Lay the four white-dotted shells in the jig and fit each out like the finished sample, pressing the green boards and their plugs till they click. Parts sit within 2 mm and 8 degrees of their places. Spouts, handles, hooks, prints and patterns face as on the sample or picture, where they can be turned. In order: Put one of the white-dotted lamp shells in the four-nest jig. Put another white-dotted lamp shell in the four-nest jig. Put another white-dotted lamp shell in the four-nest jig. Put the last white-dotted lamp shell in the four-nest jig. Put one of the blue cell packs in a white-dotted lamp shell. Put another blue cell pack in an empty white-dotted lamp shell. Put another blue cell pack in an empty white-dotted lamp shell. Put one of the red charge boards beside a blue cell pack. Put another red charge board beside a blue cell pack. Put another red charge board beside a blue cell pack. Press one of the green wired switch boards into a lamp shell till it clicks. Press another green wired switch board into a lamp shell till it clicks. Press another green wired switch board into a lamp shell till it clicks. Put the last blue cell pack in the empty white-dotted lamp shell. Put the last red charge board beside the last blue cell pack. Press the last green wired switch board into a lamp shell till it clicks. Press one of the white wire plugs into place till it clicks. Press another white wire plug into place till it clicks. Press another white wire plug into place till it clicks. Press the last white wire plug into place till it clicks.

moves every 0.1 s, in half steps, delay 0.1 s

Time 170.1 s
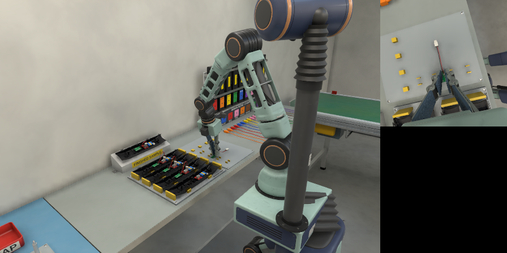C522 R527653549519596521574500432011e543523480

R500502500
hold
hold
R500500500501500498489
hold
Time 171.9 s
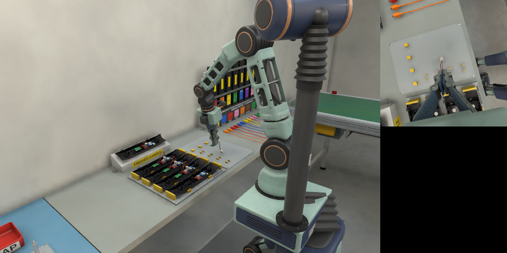C522 R527633548519596521574501432000e554517470

R480458423504496497500
R474482404504496497500
R472496399504496497500
R472502396504496497500
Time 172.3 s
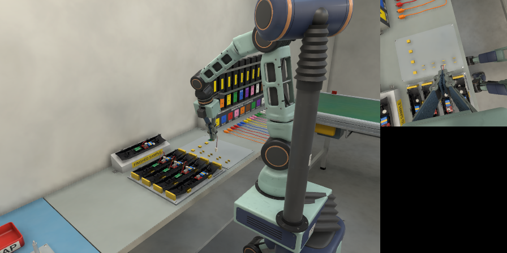C522 R522626531519595524575502434000e565515460

R466502398504496497500
R460504406
R452508415500498500500
R443510424
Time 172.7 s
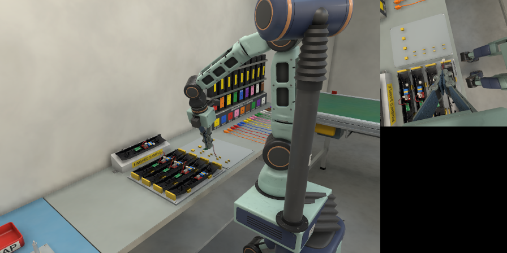C522 R514626510519594528577503437000e567514456

R441510432
R447510442
R456508451
R471504469
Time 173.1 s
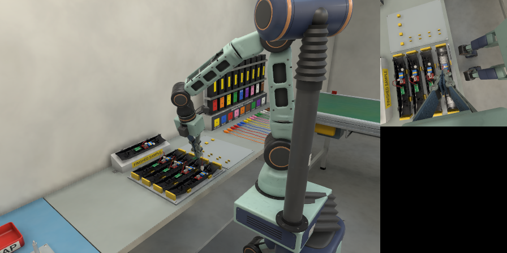C522 R502628495519594528578503437000e560515457

R486502484
R496502495
hold
hold
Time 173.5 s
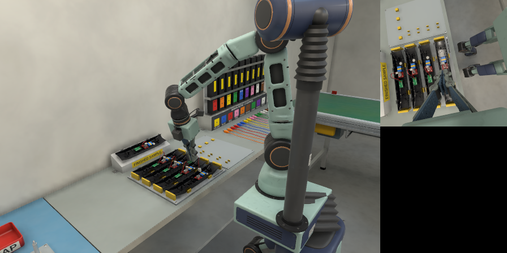C522 R500629493519594528577503437000e559515457

hold
hold
hold
hold
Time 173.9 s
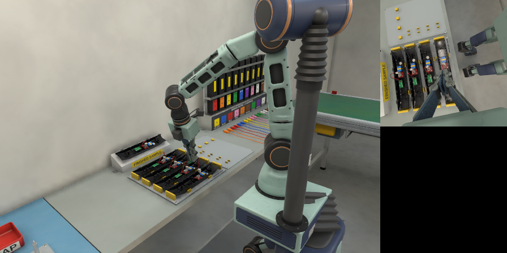C522 R500629493519594528577503437000e559515457

hold
R499506497501500498500
R497512496504502497500
R496524495
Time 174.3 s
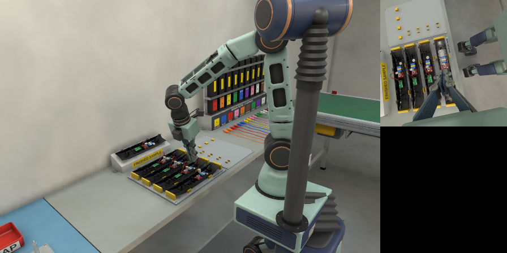C522 R500629493520594528577503437000e557515457

R497538496
R498554499
R498562499
R496560498
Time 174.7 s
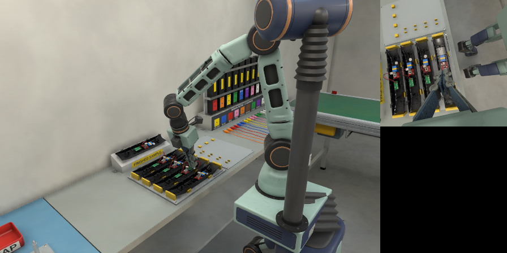C522 R499639492521593529577503436000e550517459

R496550498502500501500
R498532499
R500516500500500500500
R500506500
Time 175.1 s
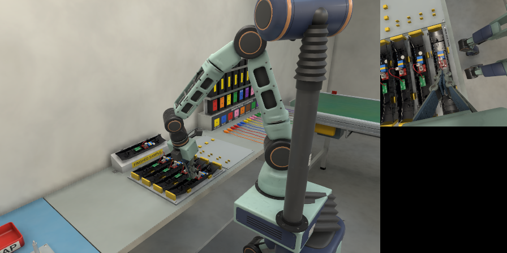C522 R499648492521593530577503436000e543519460

hold
hold
hold
hold
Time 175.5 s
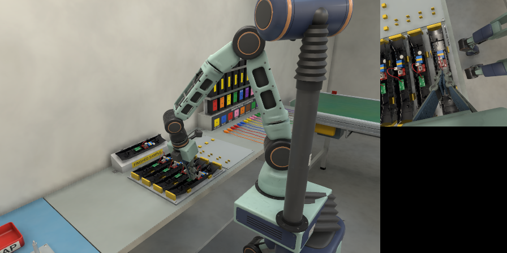C522 R499648492521593530577503436000e543519460

R498504499
R497508496
R498510499
R501508503
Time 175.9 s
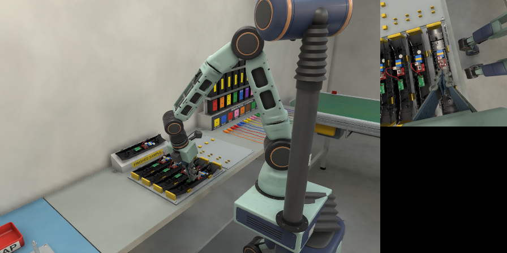C522 R498650491521593530577503436000e542519460

R503508504
R502506501
R501504498
hold
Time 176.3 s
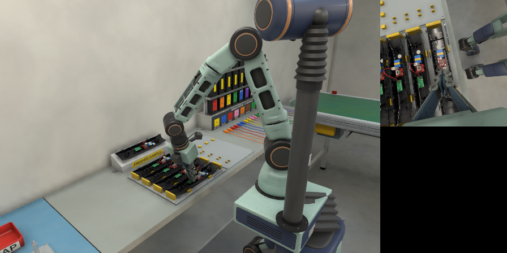C522 R499651492521593530577503436000e541520460

hold
hold
R500508500
R502516501
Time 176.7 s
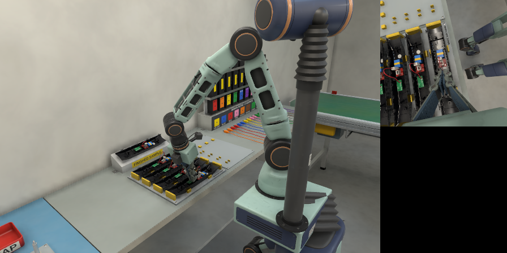C522 R499651492521593530577503436000e541520460

R502522501
R503526504
R503528504
R504530505
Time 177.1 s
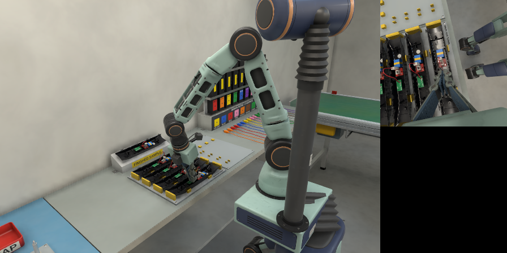C522 R498651492520593530577504436000e541520460

hold
R503528504
R504520502
R502510501
R502504501
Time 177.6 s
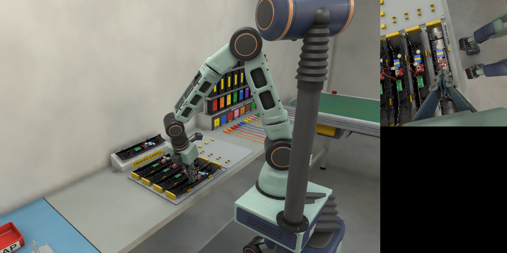C522 R498651492520593530577504436000e541520460

R501500498
hold
hold
hold
R500500500
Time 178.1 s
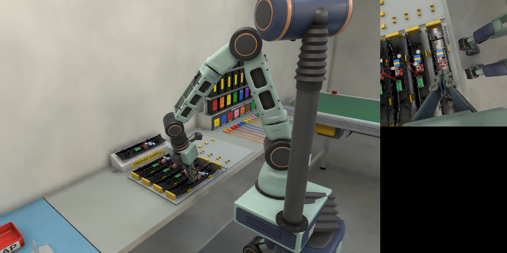C522 R499651491521593530577503436000e541520460

R500498500500500500509
hold
hold
hold
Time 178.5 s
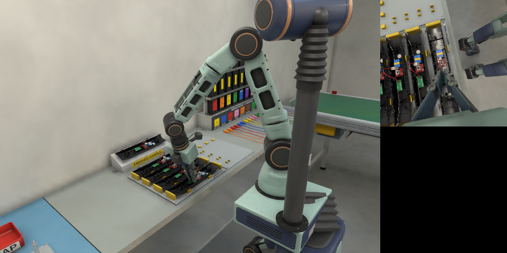C522 R499651491521593530577503436008e541520460

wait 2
R497486496500500500503
R493470492
R490450488
R492438489498498499500
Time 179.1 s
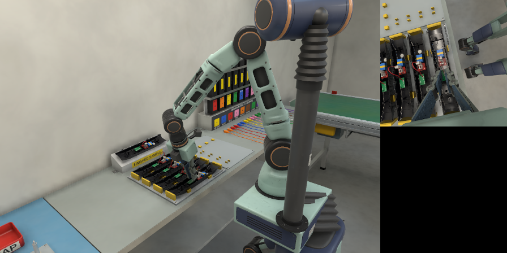C522 R497643490520593530577503436011e546518459

R490448502498484499500
R487468516496470498500
R487484520495464497500
R487494520496462500511
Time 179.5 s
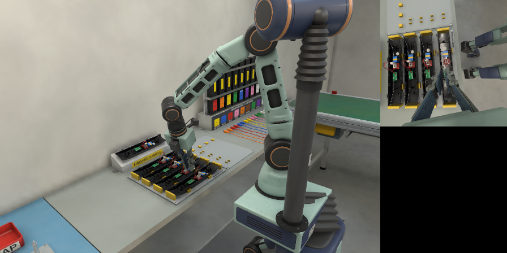C522 R495636492516594530587501451011e552516458

R486500522496460500500
R488500523496460500500
R487500520496462500500
R487500520496460500500
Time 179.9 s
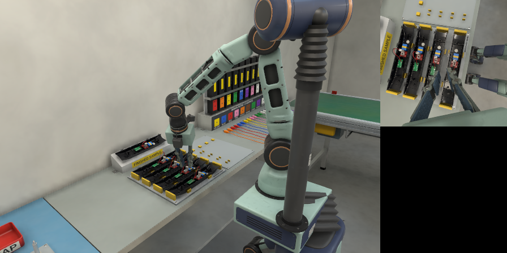C522 R492636496507595530598500479022e555516458

R486502522496460500500
R486500522496460500500
R487500520496462500500
R487500520496462498500
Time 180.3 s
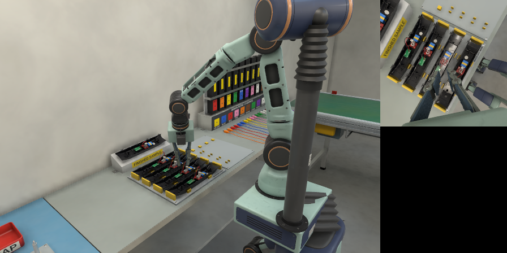C522 R489636501499596528600499508022e556516459

R487500520496462498500
R487500520494460499500
R488500523496460500500
R486500522496460498500
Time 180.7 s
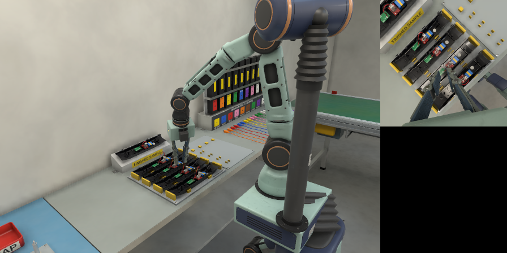C522 R486636506492597523593499537022e556516461

R488502518496460498500
R487502520496460498500
R487500520496462498500
R487500520497462496500
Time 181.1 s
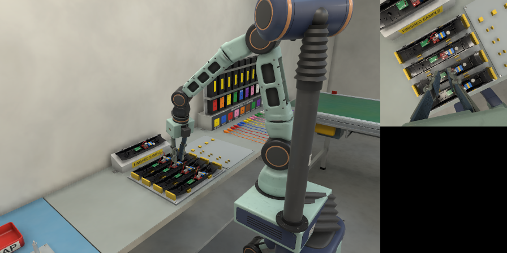C522 R483637510488598517578499562022e554516464

R487500520499460497500
R487500520499460497500
R489500521497462496500
R489500521497460496500
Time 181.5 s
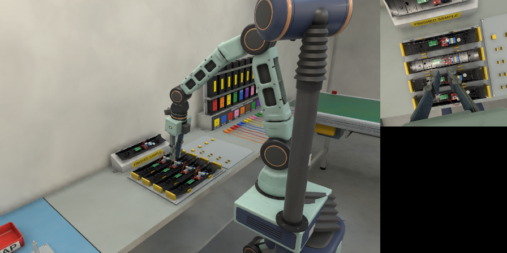C522 R481637515486598512557498582022e552518468

R487502520497460496500
R487500520499460497500
R487500520499462497500
R487500520500462496500
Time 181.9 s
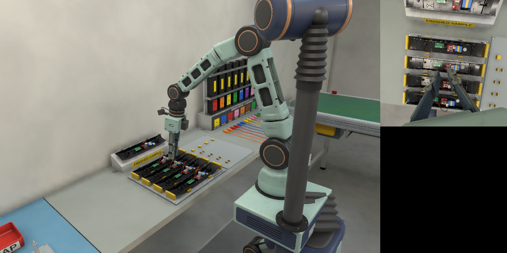C522 R478637519486599507530498595022e549519473

R487502520500460496500
R489502521500460496500
R489500521500462496500
R487500520500462496500
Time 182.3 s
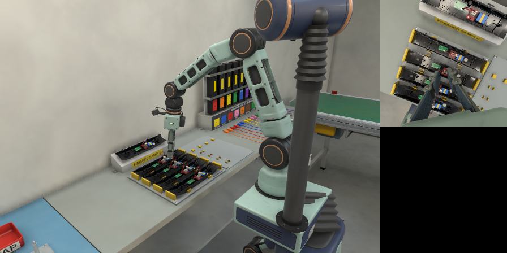C522 R475637523489599503501497600022e545522479

R487500520500460496500
R489500521502462496500
R489500521502462496500
R487500520500462496500
